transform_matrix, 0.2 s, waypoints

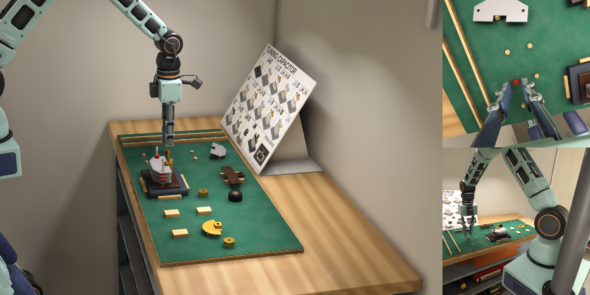R 542 18 67, 0 0 -100, -22 -97 0, 24. Base. Camera -244 -1776 851, 44 81 -38, 89 -46 3
matrix: 0.974 -0.224 0.005 0.542 -0.224 -0.974 0.002 0.018 0.004 -0.003 -1.000 0.067; gripper: 0.024
base: 0.000 0.000 0.000

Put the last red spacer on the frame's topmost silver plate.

matrix: 0.975 -0.223 0.005 0.542 -0.223 -0.975 0.001 0.018 0.004 -0.002 -1.000 0.047
